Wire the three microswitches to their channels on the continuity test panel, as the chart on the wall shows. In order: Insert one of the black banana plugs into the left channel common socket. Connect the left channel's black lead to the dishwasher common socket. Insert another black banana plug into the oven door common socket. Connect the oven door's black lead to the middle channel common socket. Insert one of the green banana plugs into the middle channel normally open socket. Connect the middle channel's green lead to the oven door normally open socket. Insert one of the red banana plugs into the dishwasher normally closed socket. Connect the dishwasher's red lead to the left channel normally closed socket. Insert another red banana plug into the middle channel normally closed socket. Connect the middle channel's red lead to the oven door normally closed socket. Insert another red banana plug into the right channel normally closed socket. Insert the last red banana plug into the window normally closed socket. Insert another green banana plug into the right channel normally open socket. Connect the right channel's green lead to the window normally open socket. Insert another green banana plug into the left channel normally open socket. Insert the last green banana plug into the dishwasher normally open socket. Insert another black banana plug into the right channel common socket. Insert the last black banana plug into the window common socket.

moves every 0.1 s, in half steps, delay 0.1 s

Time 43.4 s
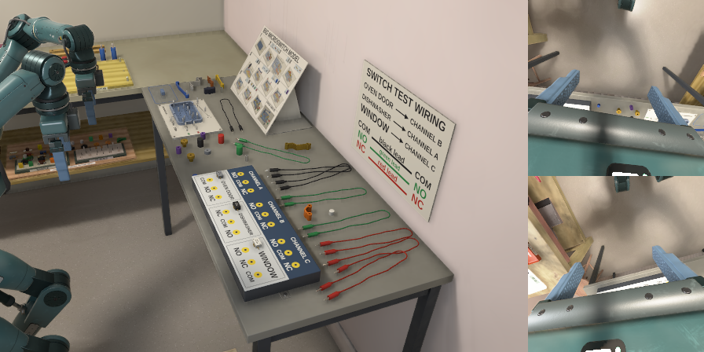C534 R395648480500600500472500596110e359618419 L383665571500600500472500596110e327624619

hold
R500496500 L500496500
R500482500e500482500 L500482500e500482500
R500466500e500464500 L500466500e500464500
R500452500e500454500 L500452500e500454500
R500444500e499454504 L500444500e501454497
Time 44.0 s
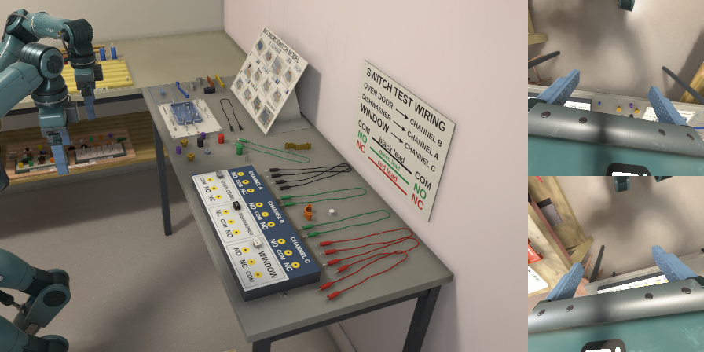C534 R395641480500600500473500596110e359612419 L383658571500600500472500596110e327618619

R500450500e501456504 L500450500e501456497
R500456500e500456500 L500456500e500456500
R500458500e500456500 L500458500e500456500
R500458500e500456500 L500458500e500456500
R500460500e499458498 L500460500e500458500
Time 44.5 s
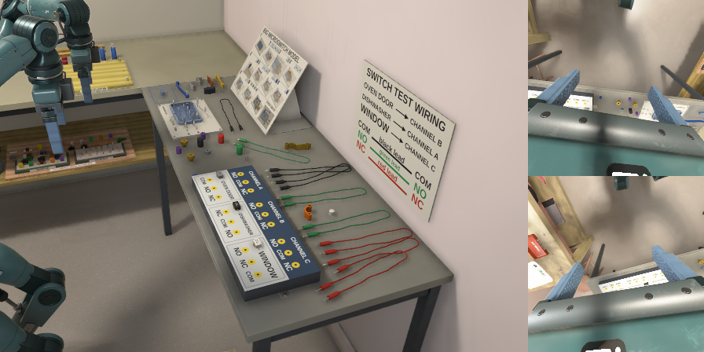C534 R395630480500600500473500596110e359603420 L383647571500600500472500596110e327609618

R500468500e501460496 L500468500e501460502
R500482500e501472496 L500482500e501472504
hold
hold
hold
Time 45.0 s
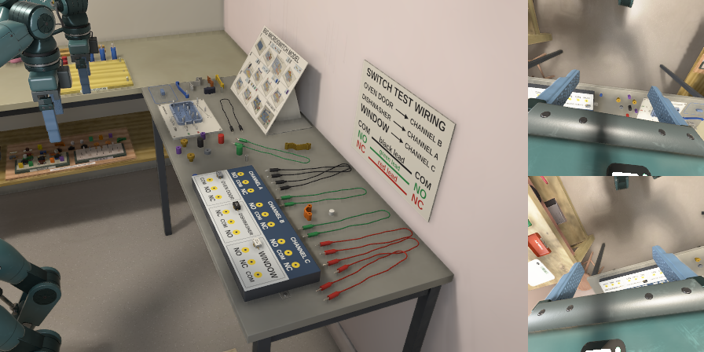C534 R395625481500600500472500596110e359594419 L383642571500600500472500596110e327601619

hold
hold
B502499500
B508497501
B516493502
B524489502
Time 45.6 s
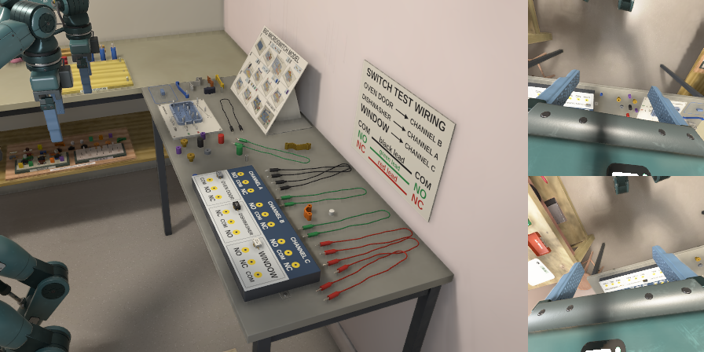C534 R398624480500600500472500596110e363595419 L385641571501600500472500596110e330601619

B531486503
B538484503
B544481504
B550478505
B554476505
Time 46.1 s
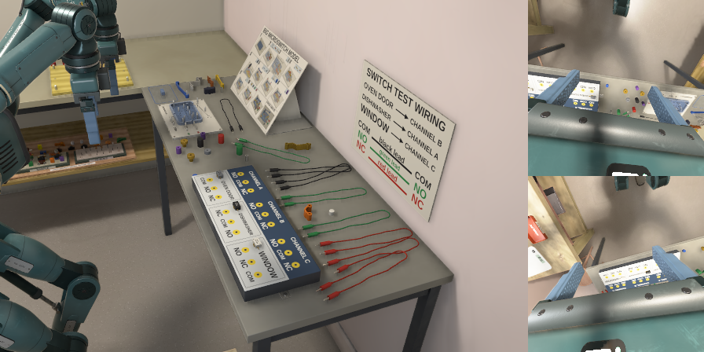C534 R417624479500600500471500596110e380595417 L404642569501600500471500596110e345601617

B559474505
B562473506
B566472507
B568471507
B568470506
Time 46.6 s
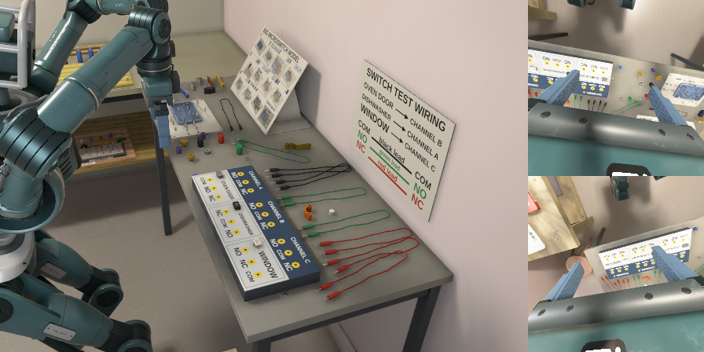C534 R457625477500600500469500595110e423595414 L441642567500600500468500595110e383601613

B568470506
B568470506
B566471506
B564472506
B560474506
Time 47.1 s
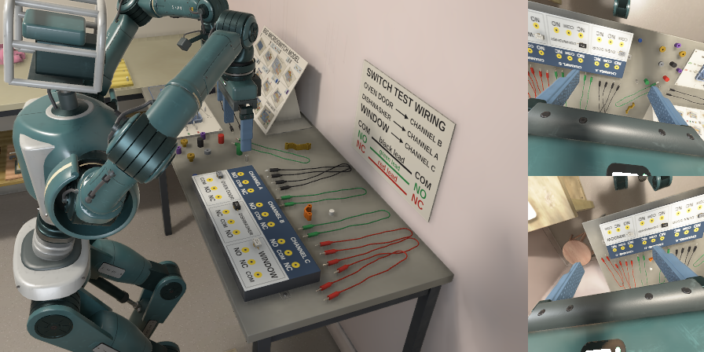C534 R495625475500600500467500594110e463595412 L478642565500600500466500594110e419601609

B556476506
B551478505
B545480504
B539482503
B532485503
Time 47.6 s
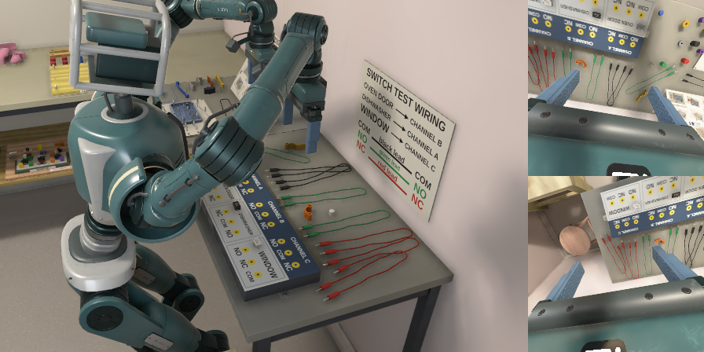C534 R524625475500600500465500594110e492595411 L504642564500600500465500594110e445601608

B526489503
B518493502
B511496501
hold
hold
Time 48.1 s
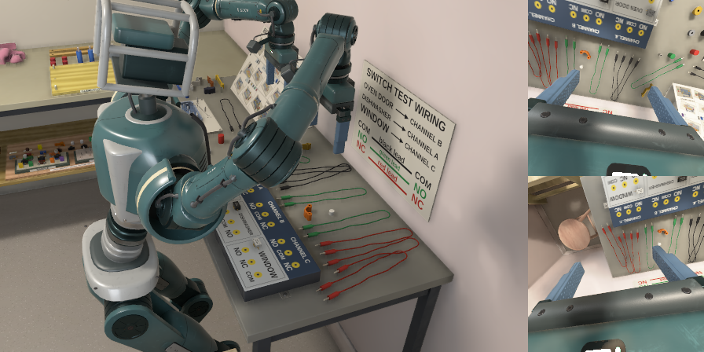C534 R533625475500600500465500594110e502595411 L513642564500600500464500593110e453601607

hold
hold
hold
hold
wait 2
R499502503501502502500
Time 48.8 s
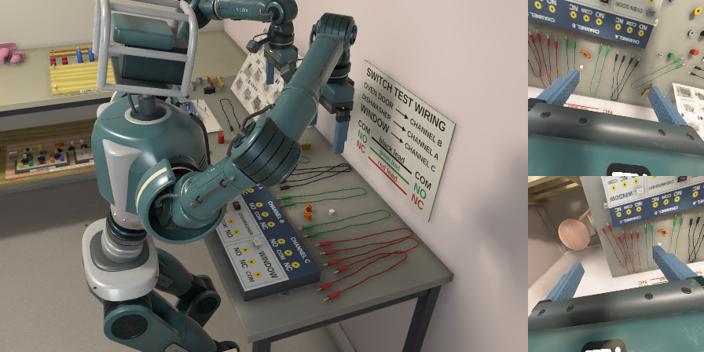C534 R533625475500600500465500594110e502595411 L513642564500600500464500593110e453601607

R498504505504504505500
R498508511507506508500
R495512517510508511500
R492516520514512514500e517518494
R490518525517516519500e522524490
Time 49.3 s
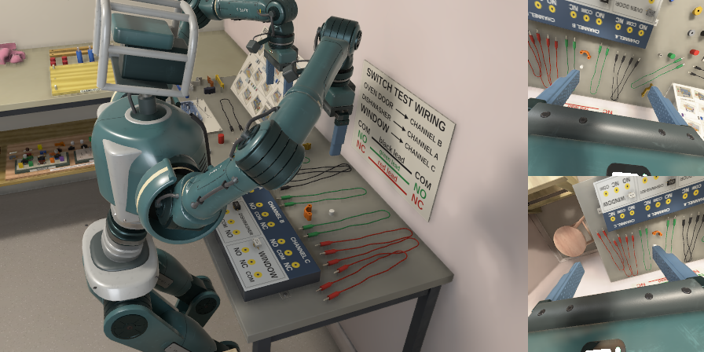C534 R532626478494600506470492595110e503596411 L513642564500600500464500593110e453601607

R489520527519520523500e524526491
R486518533519524529500e524528491
R483516536521528535500e526532491
R482512538523532541500e528538488
R482508540523536547500e529542485
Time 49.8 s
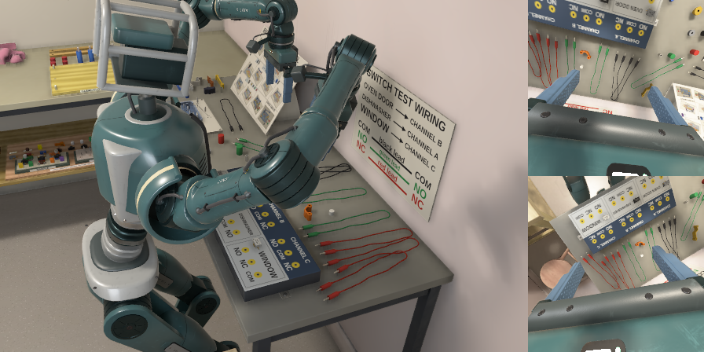C534 R528631486473593526495471596110e509603409 L513642564500600500464500593110e453601607

R484502540521540554500e528546484
R486496539520542561500e526550482
R491488535516544569500e523556481
R499480532514546576500e520558478
R509472526511548585500e517562475
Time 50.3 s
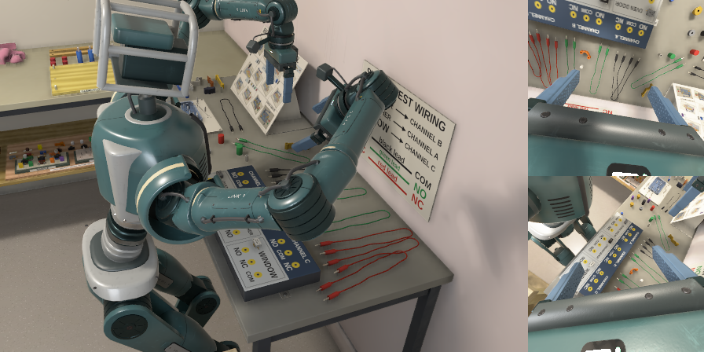C534 R525630496445563556547468582110e516615404 L513642564500600500464500593110e453601607

R520466520508548593500e512564474
R536464513506546600500e504566471
R552462503504544607500e497564469
R569466490501542616500e490562467
R586472478501538621500e483564464
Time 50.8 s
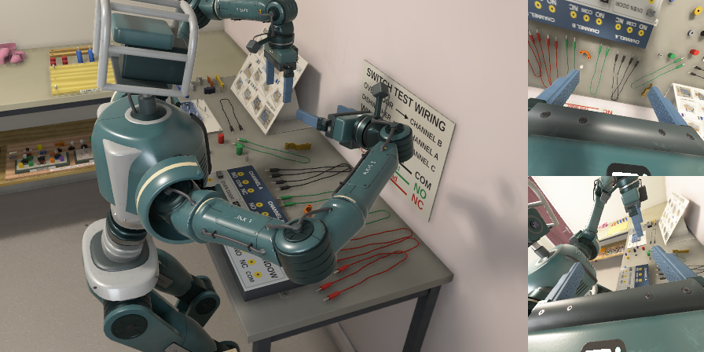C534 R536620499446500584579535550110e518634396 L513642564500600500464500593110e453601607

R602484466503532626500e479564465
R614496451507528631500e470554464
R624514437510524636500e463548462
R629532422516520639500e456542460
R630554407521516643500e455534463
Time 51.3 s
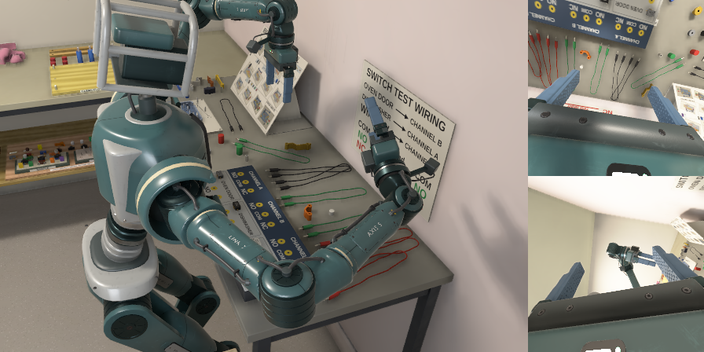C534 R565620485497458591505590542110e510648386 L513642564500600500464500593110e453601607

R626574394530514642500e447524464
R614590385536514638500e444516467
R600608375543516638500
R581620369550520633500
R564632363557524630500e440488475 Le501500502
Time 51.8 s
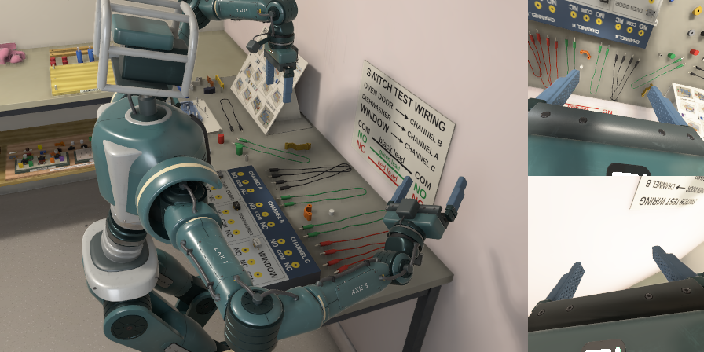C534 R592642458556465575432533566110e499652379 L513642564500600500464500593110e453601607

R544640361563530628500e443478478
R529648362564540632500e448466485
R508630387552542617500
R490598436535532592500
R477580466526522578500
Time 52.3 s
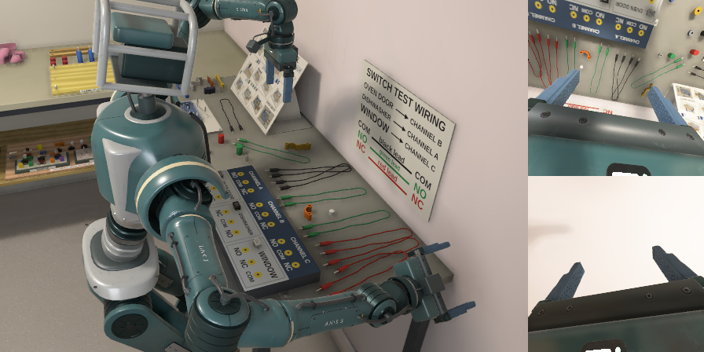C534 R599675427587517546474436572110e485646374 L513642564500600500464500593110e454601608

R465570485521516571500
R454562497520512569500
R446558511520510569500
R444552522524506568500
R444546535527504569500
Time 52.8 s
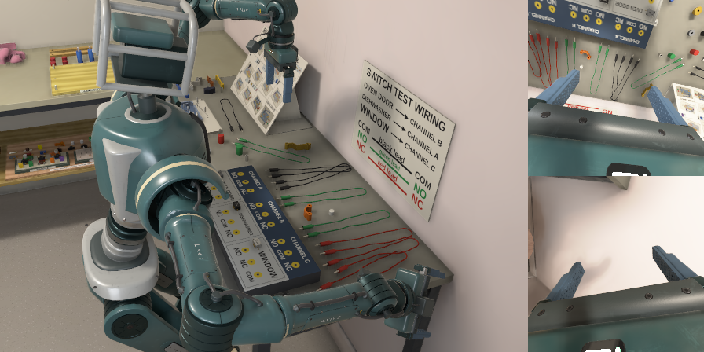C534 R587693427564562545534424556110e484645374 L513642564500600500464500593110e454601608

R445536543529502570500
R446528551531502568500
R448516557530500566500
R448506557529496564500
R450494556528494560500
